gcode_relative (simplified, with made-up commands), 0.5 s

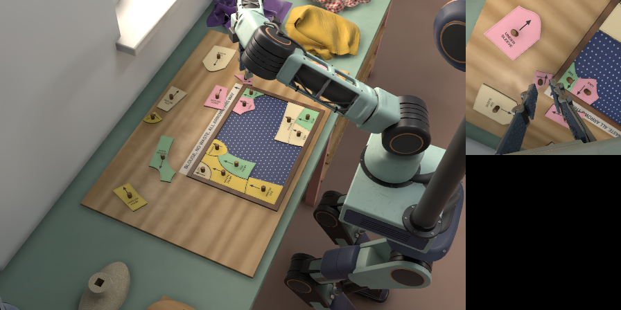R 523 -229 67, -1 0 -100, -76 65 1, 28. Base. Camera 62 887 1220, 25 -55 -80, -91 -42 0

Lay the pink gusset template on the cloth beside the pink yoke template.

G91 G1 X1.3 Y-4.2 Z-10.5
